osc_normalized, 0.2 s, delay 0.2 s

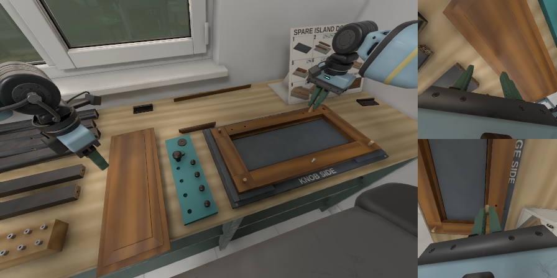R 541 -523 100, -1 0 -100, 96 29 -1, 9. L 521 197 92, 0 0 -100, -78 -63 0, 60. Base. Head -17 49. Camera 204 -23 441, 63 -19 -75, -29 -96 0

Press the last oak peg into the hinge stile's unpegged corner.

[0.044, -0.220, -0.034, -0.002, -0.002, -0.151, 1.00, 0.000, 0.000, 0.000, 0.000, 0.000, 0.000, -0.09, 0.000, 0.000, 0.000, 0.000, 0.000]
